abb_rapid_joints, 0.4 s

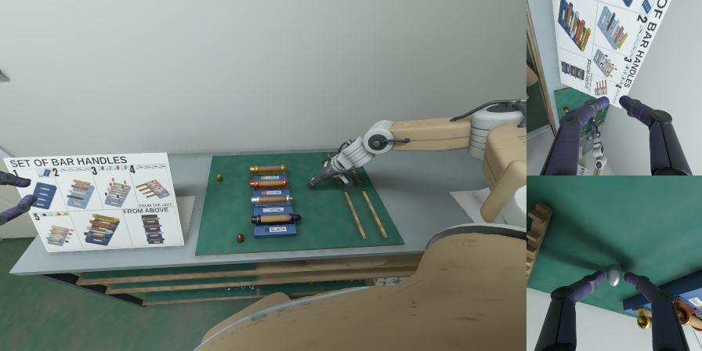R joints 73 68 -104 95 -34 -12 4, 434 -424 835, 41 13 -90, -30 96 0, 28, tips 0 -22 146, 0 22 147. L joints 107 71 -90 119 -53 5 -47, 463 267 1133, 55 -51 -67, 77 0 64, 14, tips 0 15 146, 0 -15 147. Torso joints 545. Base. Head -26 49. Camera 88 -35 1412, 59 -29 -75, -44 -90 0
T_ROB_R: MoveAbsJ [73.0,68.1,-103.6,95.2,-34.2,-11.8,3.5], vmax, fine, tool0;
T_ROB_R: g_MoveTo 27.5;
T_ROB_R: Set_thumb [0.0,-21.8,146.2];
T_ROB_R: Set_index [0.0,22.3,146.9];
T_ROB_L: MoveAbsJ [106.8,71.0,-89.5,118.9,-52.9,5.1,-47.0], vmax, fine, tool0;
T_ROB_L: g_MoveTo 14.0;
T_ROB_L: Set_thumb [0.0,15.4,146.3];
T_ROB_L: Set_index [0.0,-15.2,146.6];
Set_torso [545.2];
Set_base [0.0,0.0,0.0];
Set_head [-25.9,48.7];

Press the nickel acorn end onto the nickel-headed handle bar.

T_ROB_R: MoveAbsJ [72.6,68.0,-103.7,95.2,-33.6,-12.1,3.4], vmax, fine, tool0;
T_ROB_R: g_MoveTo 5.1;
T_ROB_R: Set_thumb [0.0,-15.4,145.4];
T_ROB_R: Set_index [0.0,12.2,145.4];
T_ROB_L: g_MoveTo 13.8;
T_ROB_L: Set_thumb [0.0,14.8,146.0];
T_ROB_L: Set_index [0.0,-15.0,146.8];
